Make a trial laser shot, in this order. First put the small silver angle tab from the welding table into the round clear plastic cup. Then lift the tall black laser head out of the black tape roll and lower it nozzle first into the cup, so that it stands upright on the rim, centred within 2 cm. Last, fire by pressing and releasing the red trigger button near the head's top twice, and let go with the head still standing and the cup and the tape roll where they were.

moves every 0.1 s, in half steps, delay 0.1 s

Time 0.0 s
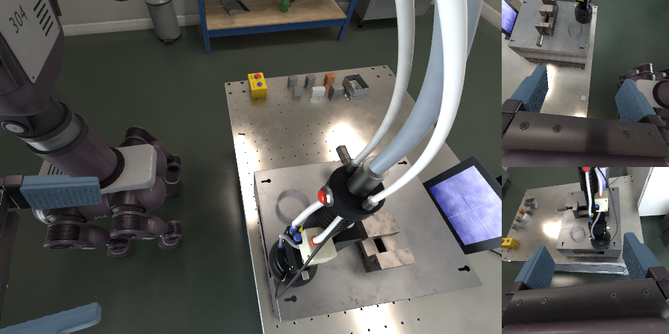C559 R467552264586542529531501405094e366587225 L482549415523557421403516483094e425582493

hold
R502506507503500503500
R506516515509500508497
R510528526516498515500
R514540537524498522497
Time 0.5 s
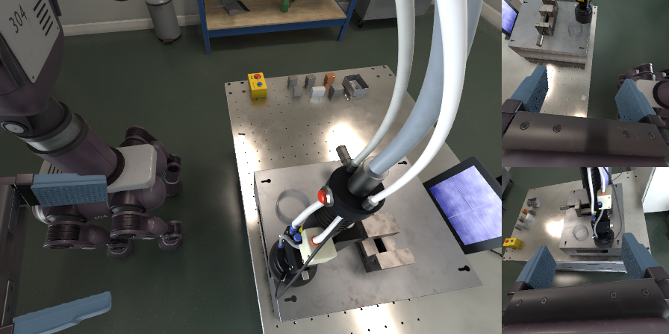C559 R468554266584544531531507405091e366587225 L482549415523557421403516484094e425582493

R517546542527498524500
R517548545527498527500
R517548545527498527500
R516550547528498526495
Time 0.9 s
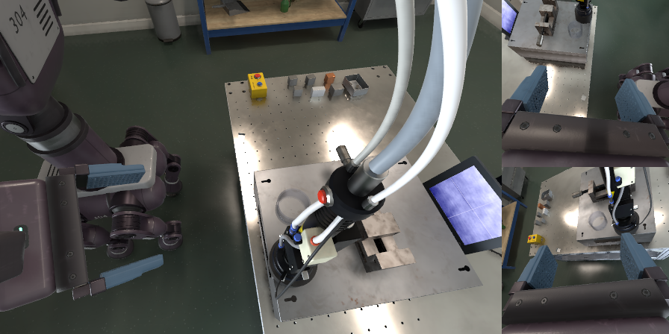C559 R472565276574552543529534410088e373588224 L482549415523557421403516484094e426582493

R516550547528496526500
R516548547529496528500
R515548551526498529500
R513548557526498529494
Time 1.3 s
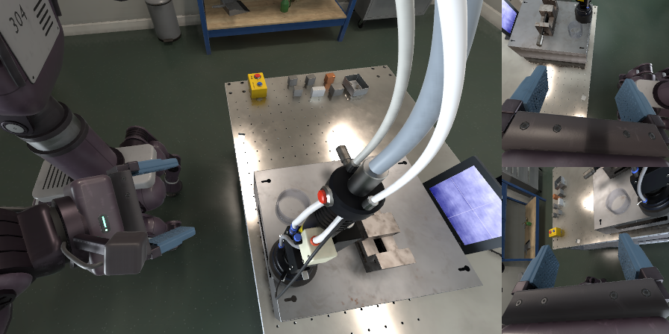C559 R476576287562555556521557421083e380591225 L482549415523557421403516484094e425582493

R512550564524498530500
R509554572522496530496
R504554581518496532500
R499554590516494534496
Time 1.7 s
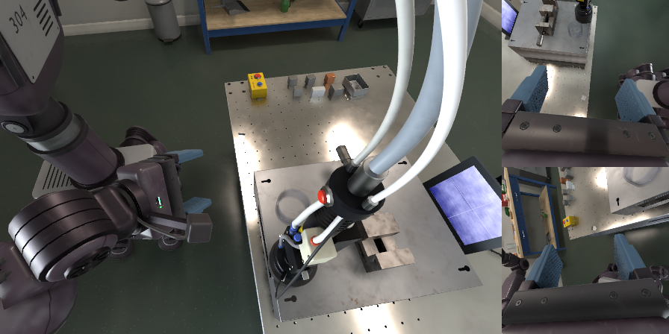C559 R478586300550556566510572431073e387594226 L482549415523557421403516484094e425582493

R497554596512494533500
R492552599506494533495
R488546601502492533500
R485544601499492530496
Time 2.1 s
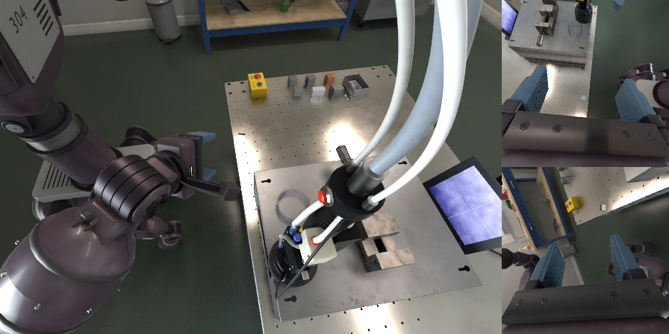C559 R477598321532561572494577437064e402599231 L482549415523557421403516484094e426582493

R482542601496492527500
R479540602494490526496
R476538602493488525500
R476536602490488525496
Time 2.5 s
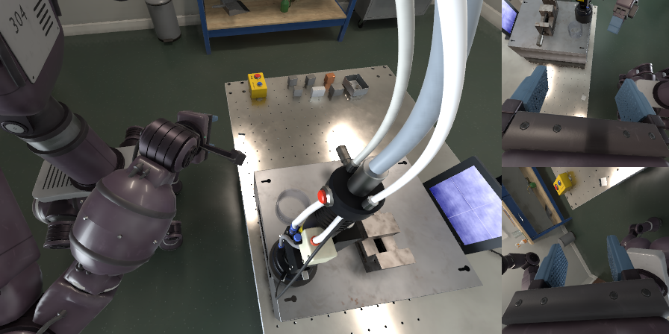C559 R473608347511569572482573433056e423607246 L482549415523557421403516484094e426582493

R476534602488490524500e569536592
R476534602488490524496
R476536602488490521500
R479540599486490520496
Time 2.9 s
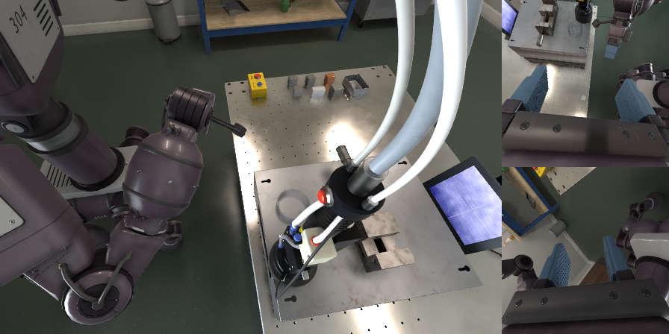C559 R469615366495574567476564427048e434613261 L482549415523557421403516484094e426582493

R483546597485490516500
R486550597481492513496
R490556592481494508500
R493562587477494502497
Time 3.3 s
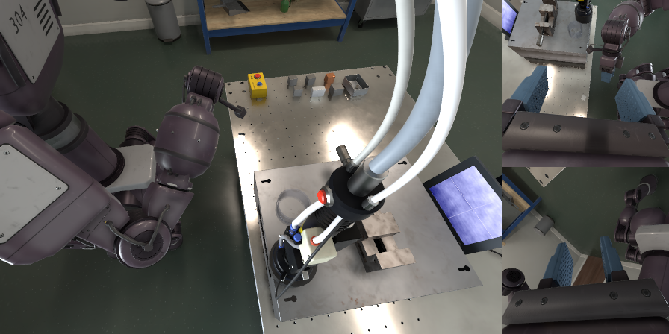C559 R465627390481582555475550417040e446617287 L482549415523557421403516484094e426582493

R503570579475496495500
R510578570473498486500
R517582552472500477500
R522576536473502473500
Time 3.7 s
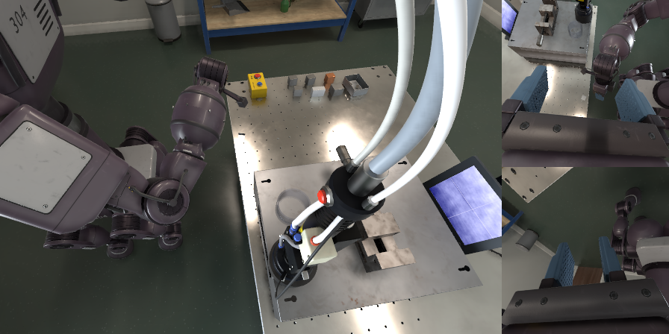C559 R467643405487592537480534408037e451616305 L482549415522557421403516484094e426582493

R525570523476502470500
R528566513478502467497
R529562506478504467500
R529560506480504468496
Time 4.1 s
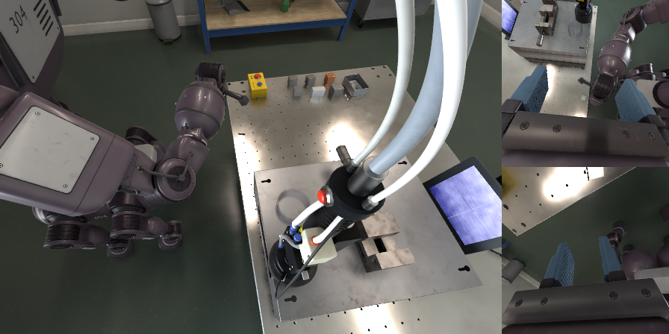C559 R472658408509598519485521403037e453614314 L482549415523557421403516484094e425582493

R527560504480502468500e507490536
R526560506478502467500e518476541
R527556504480502468500e526464547
R525554505481502469500e523464555
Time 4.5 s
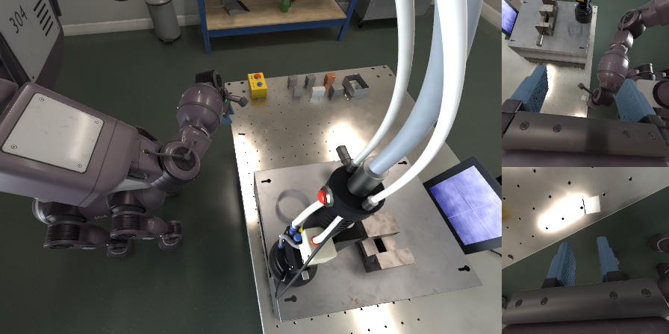C559 R477669410530595505487510401033e455612320 L482549415523557421403516484094e426582493

R522546502483502473500e512472551
R516534503487502481500e503484544
R510518500493502489500e500492526
R502506501
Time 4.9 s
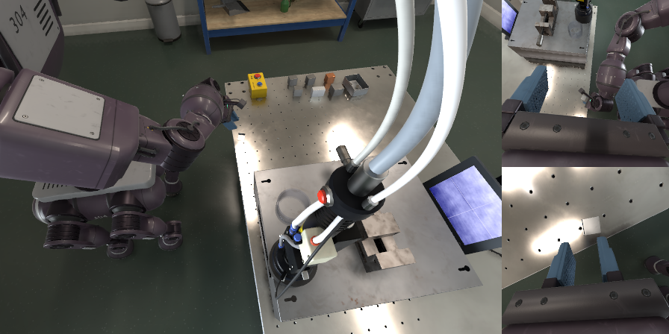C559 R482678410546589494487500401033e458606331 L482549415522557421403516484094e426582493

hold
hold
R503504500500500500494
R513516500e504492511
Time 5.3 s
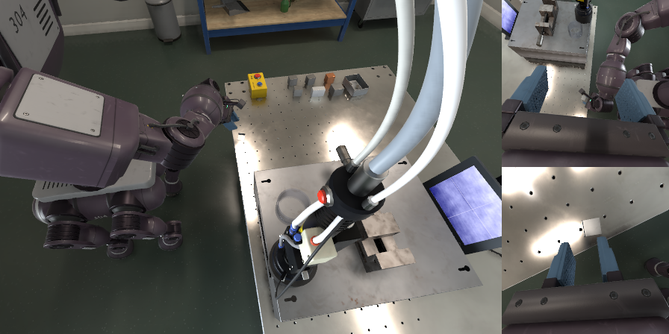C559 R482679410547588494486500401033e457605332 L482549415523557421403516484094e425582493

R522532502499498502487e505484522
R533548504499496502500e502482535
R537556502e496484543
R531548500e491490539
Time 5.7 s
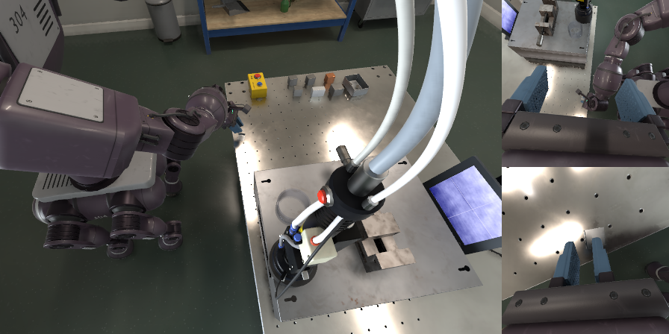C559 R487687410546588494488500401020e458603337 L482549415522557421403516484094e426582493

R518534500e487498526
R507518501
R503506500
hold
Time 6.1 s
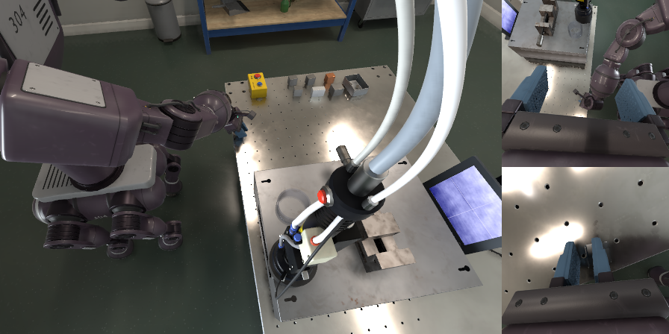C559 R491693410546588494488500401020e456602343 L482549415523557421403516484094e425582493

R500502500500500500480
hold
hold
hold
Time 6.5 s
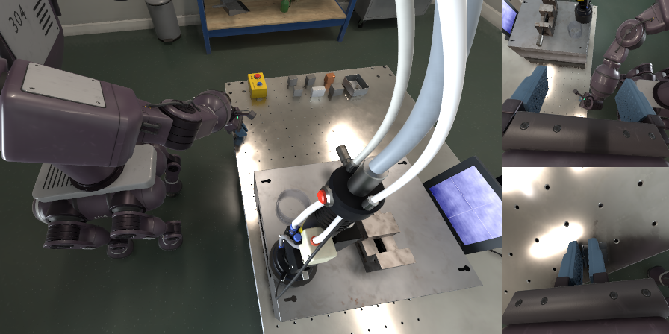C559 R491693410546588494488500401006e456602343 L482549415522557421403516484094e425582493

hold
hold
hold
hold
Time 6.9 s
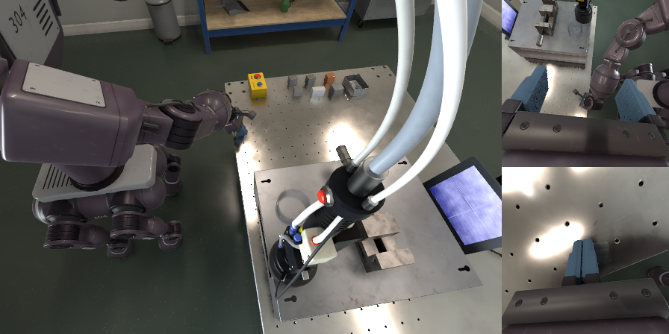C559 R491693410546588494488500401000e456602343 L482549415522557421403516484094e425582493

R500480497
R502454494
R511426483500504500500
R512410469502508501500
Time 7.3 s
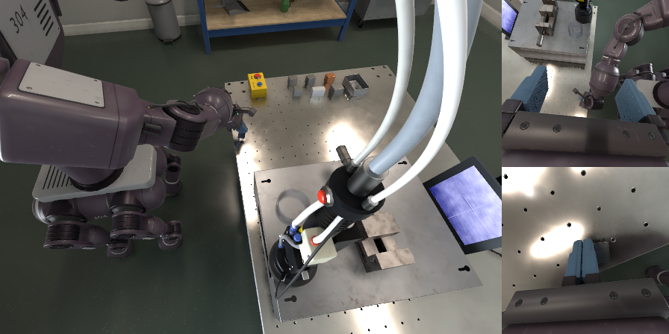C559 R492684409546588494487500401000e462598337 L482549415523557421403516484094e426582493

R517400460502510501500
R518400455500510503500
R519400454499510502500
R521400452499512502500e544440443
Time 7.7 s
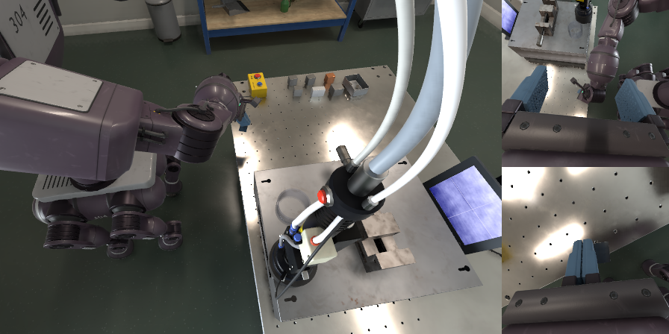C559 R495665401545589492481501402000e470590327 L482549415523557421403516484094e425582493

R523406444500512503500
R527412435500512503500
R531424424500512503500
R535436415499512502500
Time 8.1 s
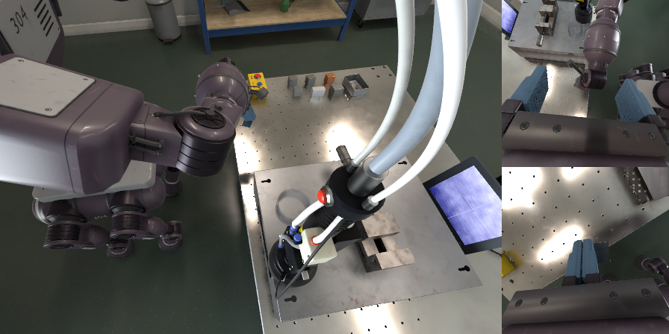C559 R500644386542590488472501404000e479576308 L482549415523557421403516484094e426582493

R539450408499512502500
R543464403500510503500e504460413
R544478399500510503500
R544488399500510503500
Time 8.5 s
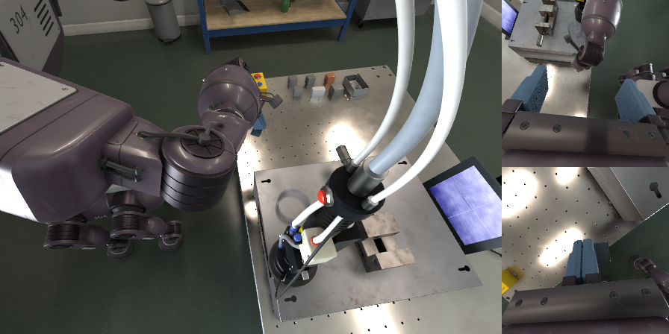C559 R509636366540590485464501407000e480568290 L482549415523557421403516484094e426582493

R542496398499508502500
R543500396499508502500
R543502396502510501500e478476428
R544502399502510501500
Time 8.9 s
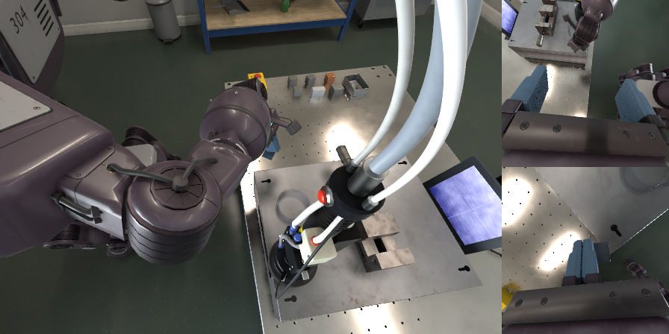C559 R517635346538591483459500409000e477565277 L482549415522557421403516484094e426582493

R541500402499508502500
R539502408499508502500
R534500427500506500500
R520502450
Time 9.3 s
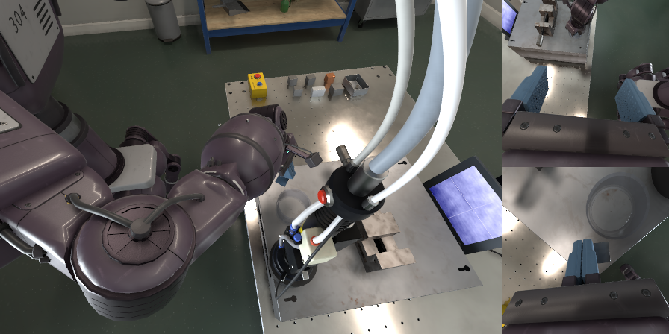C559 R525636326536591481453500411000e472561264 L482549415522557421403516484094e425582493

R510500475500502500500
hold
hold
hold
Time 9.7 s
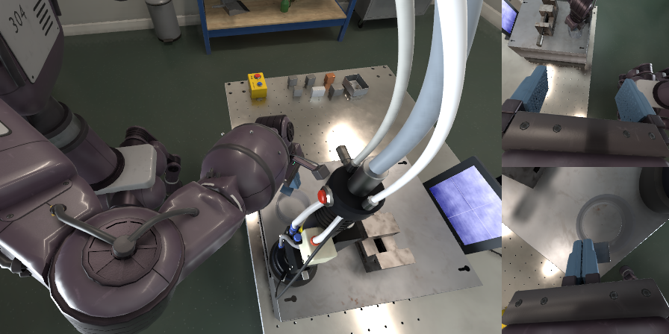C559 R527636321536591480452500412000e470560260 L482549415522557421403516484094e425582493

R500500500
hold
hold
Re491528492
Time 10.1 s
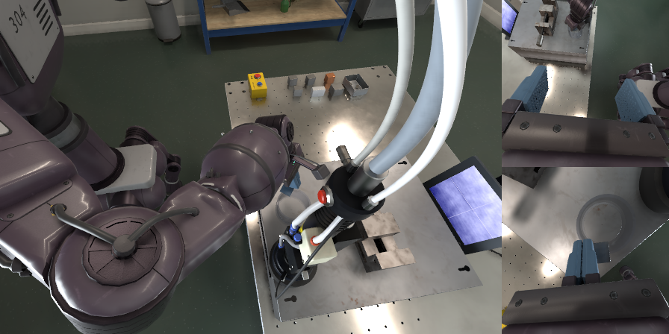C559 R527636321536591480452500412000e470560260 L482549415523557421403516484094e425582493

Re480552489
Re476560491
Re477558494
R499500502e476560498
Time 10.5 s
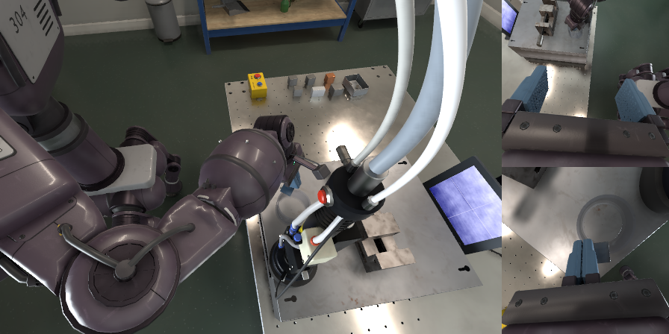C559 R527635321536591481452500412000e467568259 L482549415523557421403516484094e425582493

Re476560501
Re473560504
Re474562507
Re473560511
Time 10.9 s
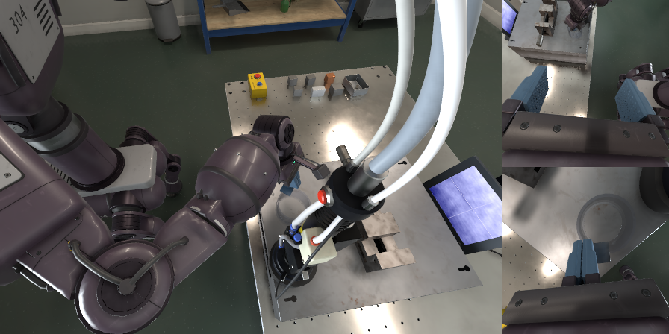C559 R527636321536591481452500412000e461581259 L482549415522557421403516484094e425582493

Re472562516
R503498500e471560520
Re470560524
Re470558527
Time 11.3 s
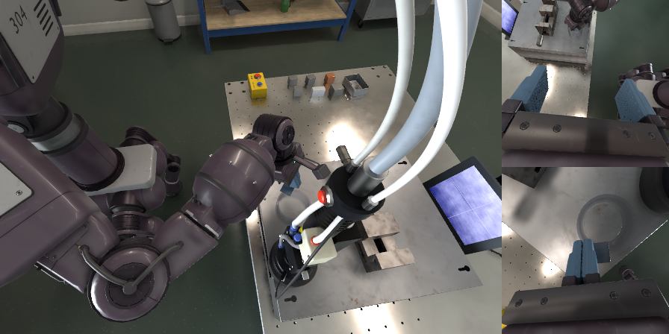C559 R527635321535591481452500412000e456594263 L482549415523557421403516484094e426582493

Re469558532
Re470556537
R500500500e470552540
Re479536529
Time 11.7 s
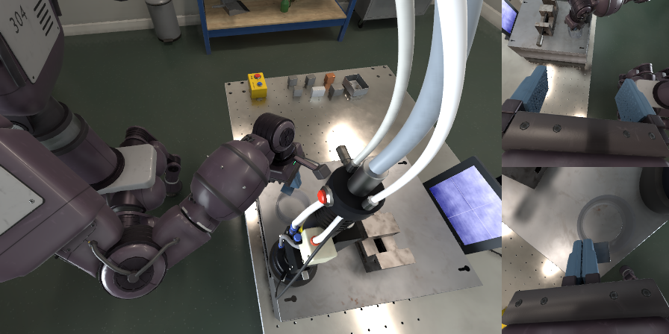C559 R527636321535592481452500412000e448609272 L482549415522557421403516484094e426582493

hold
hold
R500500500
hold
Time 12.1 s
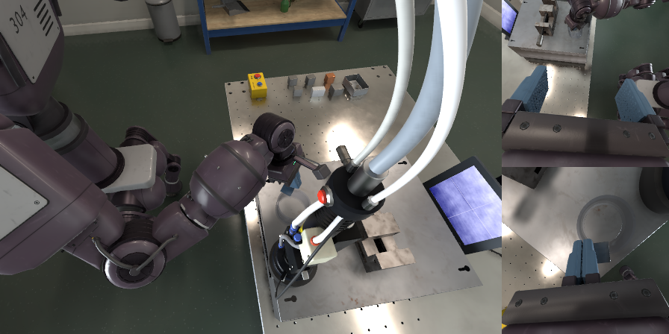C559 R527636321535591480452500412000e447611274 L482549415522557421403516484094e426582493

hold
R503504493503500503500
R508510481505500509500e509480479
R512518469509500518500e517466467
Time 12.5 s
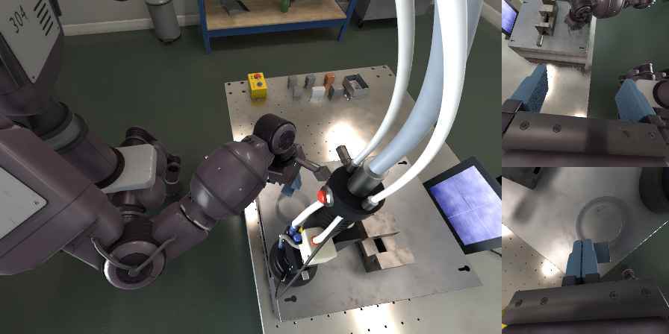C559 R528636320534592482452500412000e447611273 L482549415522557421403516484094e426582493

R517522460511500522500e518464468
R512532469509500518500e510480482
R509542486505500509500
R506550499
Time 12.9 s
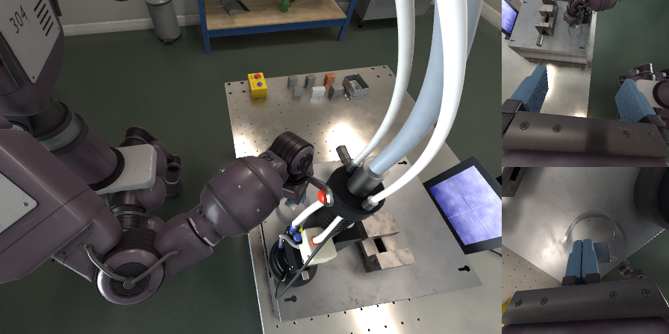C559 R531644313522597488452500412000e450605268 L482549415523557421403516484094e426582493

R503550503
R502544501
R502534501500498500510
R500520503500498500508
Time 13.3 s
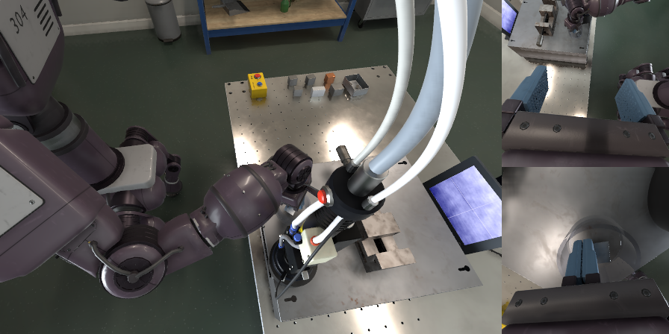C559 R531653313521597488453500412000e449607270 L482549415523557421403516484094e426582493

R500508500
hold
hold
hold
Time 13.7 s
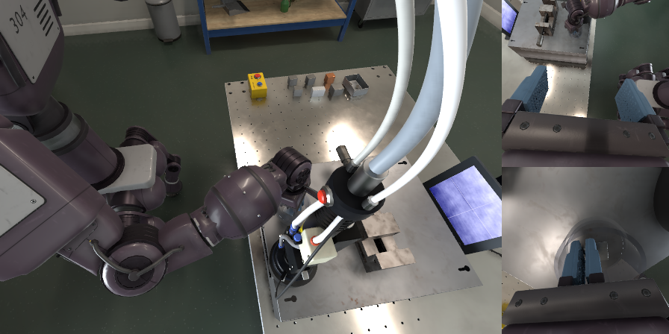C559 R531654313521597488453500412006e449607271 L482549415523557421403516484094e426582493

hold
hold
R498476499
R496452499500500500503
